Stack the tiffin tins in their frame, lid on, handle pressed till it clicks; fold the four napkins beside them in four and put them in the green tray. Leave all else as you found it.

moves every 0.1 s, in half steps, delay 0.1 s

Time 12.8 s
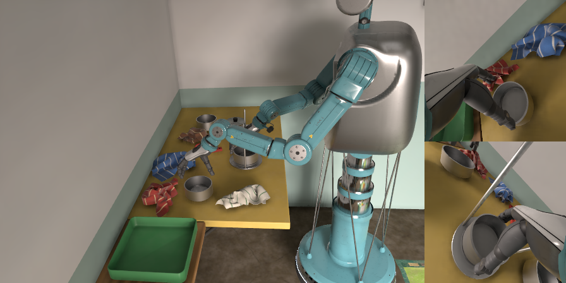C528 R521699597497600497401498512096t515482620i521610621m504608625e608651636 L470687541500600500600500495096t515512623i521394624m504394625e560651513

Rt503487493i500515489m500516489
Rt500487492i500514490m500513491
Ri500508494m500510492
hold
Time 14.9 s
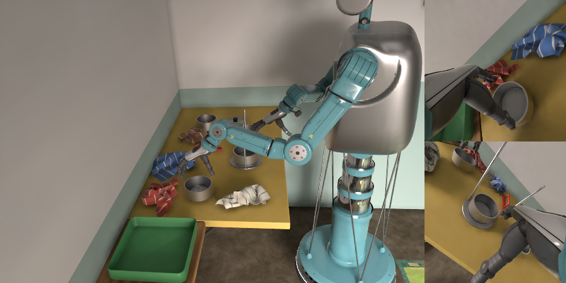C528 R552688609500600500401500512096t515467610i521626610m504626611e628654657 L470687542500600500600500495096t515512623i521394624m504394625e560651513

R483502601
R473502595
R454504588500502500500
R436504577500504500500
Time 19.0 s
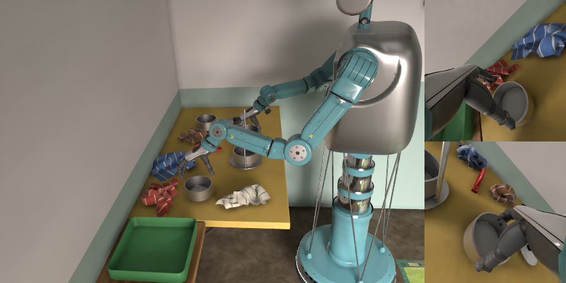C528 R529702649500600500402500519096t516487621i521609621m504606625e622647667 L470687541500600500600500495096t515512623i521394624m504394625e560651513

R510456494e504488519
R524444486
R548446474
R565456461t498517503i500488504
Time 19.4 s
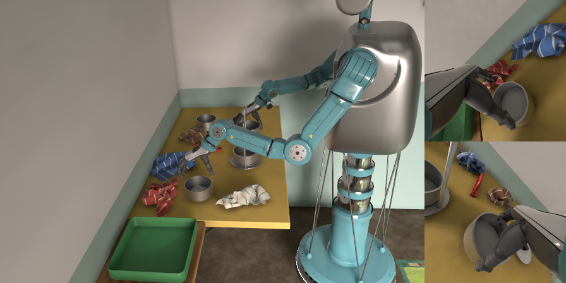C528 R531694647500600500402500519096t516487621i521609621m504606625e623645670 L470687541500600500600500495096t515512623i521394624m504394625e560651513

R572466448
R567472437
R554478426501496497500
R538482415499492498500
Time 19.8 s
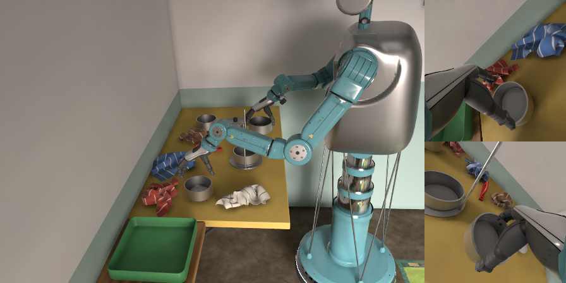C528 R545686637499600500402499519096t515487621i521609621m504606625e631648671 L470687542500600500600500495096t515512623i521394624m504394625e560651513

R526486406500492500500
R516490405500492500500e473520454
R504494409e465516449
R491496415
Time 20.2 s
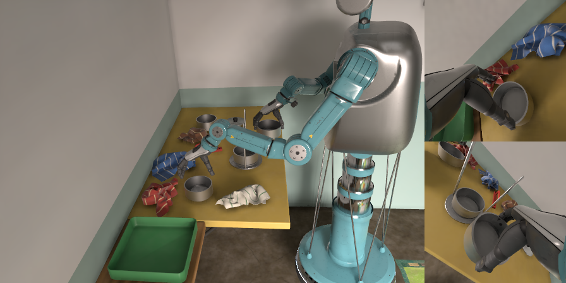C528 R551683618500600500401500513096t515487621i521609621m504606625e629652663 L470687541500600500600500495096t515512623i521394624m504394625e560651513

R481500421499498498500
R473500427
R463500441
R454502453
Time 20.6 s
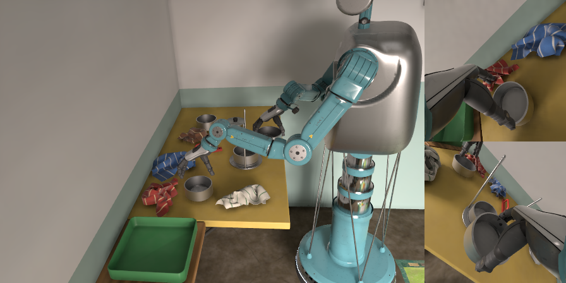C528 R548682601501600500401501512096t515487621i521609621m504606625e620654650 L470687541500600500600500495096t515512623i521394624m504394625e560651513

R448504475
R447502497t498517503m501486501
R446502506
R447502508e467480496
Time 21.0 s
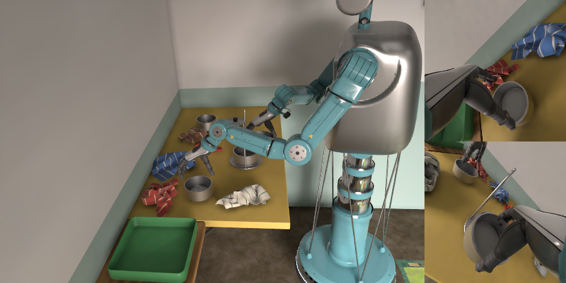C528 R537683595501600500401501512096t515487621i521609621m504606625e612652642 L470687541500600500600500495096t515512623i521394624m504394625e560651513

R447502508
R449502507501500502500
R459500506
R470500504
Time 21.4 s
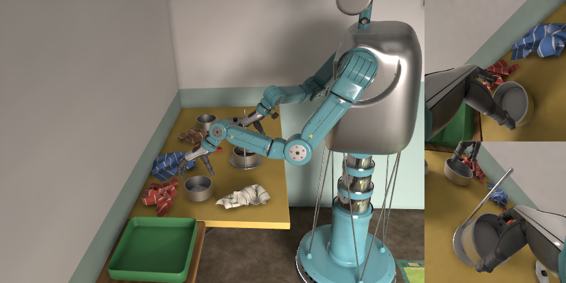C528 R526684596501600500401501512096t514487621i522609621m504606625e605648640 L470687542500600500600500495096t515512623i521394624m504394625e560651513

R485500502t500516503i498487503
hold
hold
R500504500498500501500
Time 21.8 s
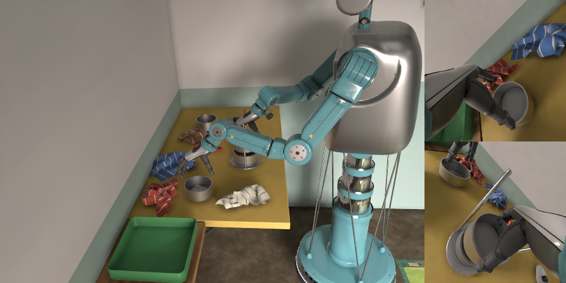C528 R522684597500600500401500512096t514487621i521608621m504606625e603646639 L470687541500600500600500495096t515512623i521394624m504394625e560651513

R498510501497500502500
R499516503
R500516500
R502514499
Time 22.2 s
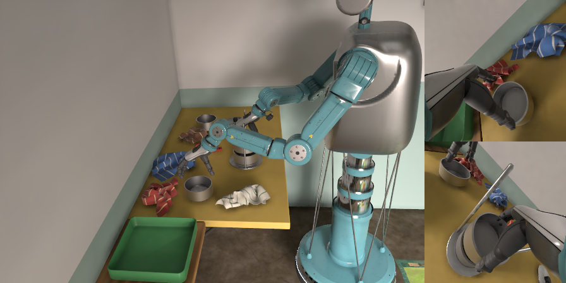C528 R521686597499600499401500512096t515487621i521608621m504606625e604647640 L470687541500600500600500495096t515512623i521394624m504394625e560651513

R500512500
R500510500
R500508500
hold
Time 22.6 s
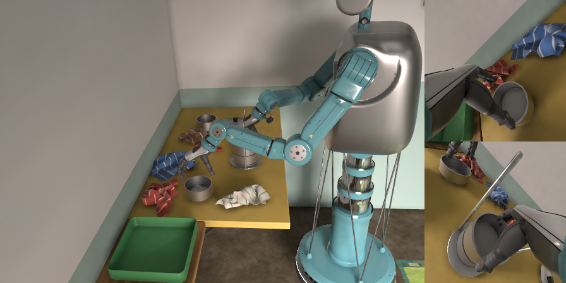C528 R521689597499600499401500512096t515487621i521608621m504606625e604648639 L470687541500600500600500495096t515512623i521394624m504394625e560651513

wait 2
Rt499508502i500494502m501493501
Rt499500500i500500501m500500501
Rt500499499i500501499m500501500
Rt500499499i500501499m500501499
R500500500t500498499i500501499m500502499
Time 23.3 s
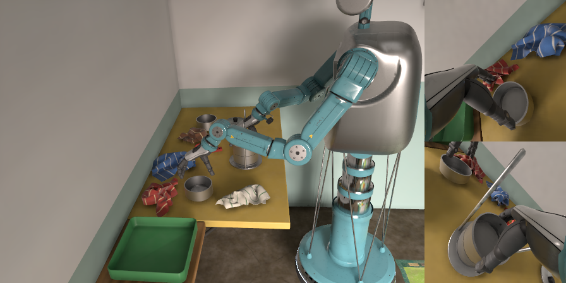C528 R521689597499600499401499512096t514485621i521611621m504607625e605648639 L470687541500600500600500495096t515512623i521394624m504394625e560651513

Rt500497498i500503498m500503498
Rt500492495i500511493m500513492
Rt503486492i500516488m500518487
Rt502487492i500514490m500515489
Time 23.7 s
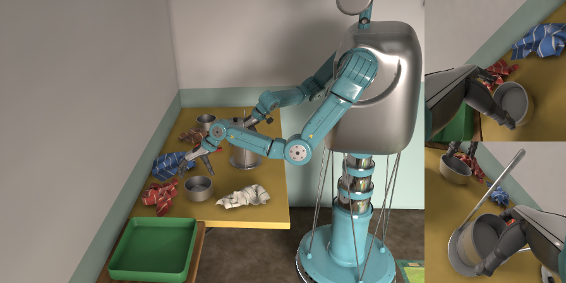C528 R521689597499600499401499512096t515481619i521614618m504611622e605648639 L470687541500600500600500495096t515512623i521394624m504394625e560651513

Rt500492495i500508495
Rt499497497i500501500
hold
hold
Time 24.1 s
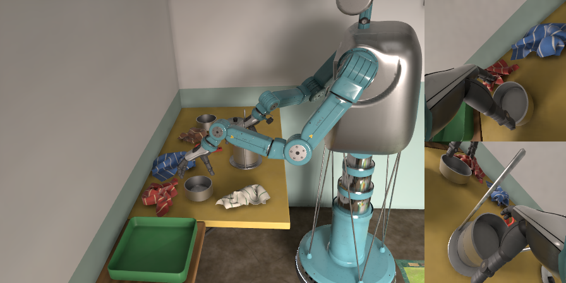C528 R521689597499600499401499512096t516468611i521627610m504626612e605648639 L470687541500600500600500495096t515512623i521394624m504394625e560651513

hold
Lt500501500i500498500
Lt500507497i500492496m500495498
Lt498514492i500483490m500489493
Lt500519488i500480487m500480487
Lt502518487i500481485m500481486
Lt500512490
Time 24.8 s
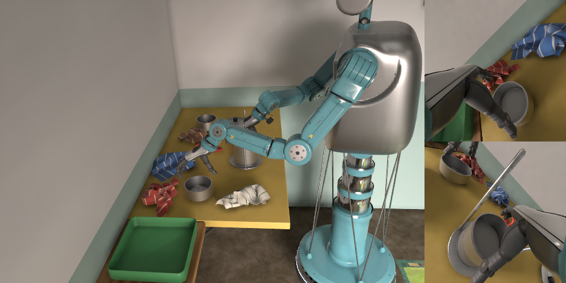C528 R521689597499600499401499512096t516468610i521626610m504626612e605648639 L470687541500600500600500495096t514525616i521381618m504384619e560651513

Lt501506494i500494493m500493494
Lt499502497
Lt499501499
R500494500 L500504500t500500499
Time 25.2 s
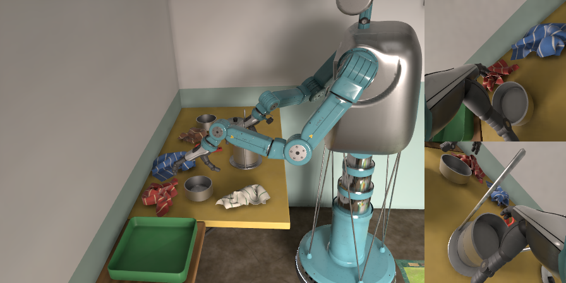C528 R521689597499600499401499512096t516468610i521626610m504626612e605648639 L470687541500600500600500495096t515536607i521371607m504370609e560651513

R500482500 L500512500
R502466499502500499500 L500522500
R504456500 L500530500
R527458495502500499500 L500534500
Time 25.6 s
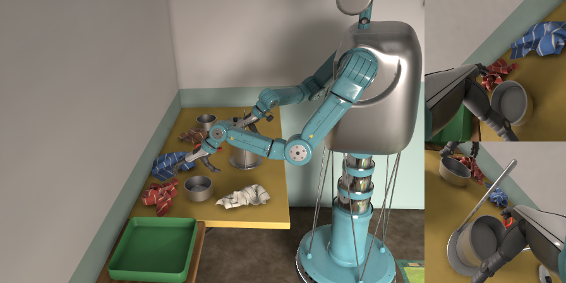C528 R522686597499600499401500512096t516468610i521626610m504626612e604647639 L469689541500600500600500495096t515536606i521370607m504369608e561651514

R565472492e526514520 L500536500
R593484489 L502534499
R603492490 L502534499
R595496507 L500530500
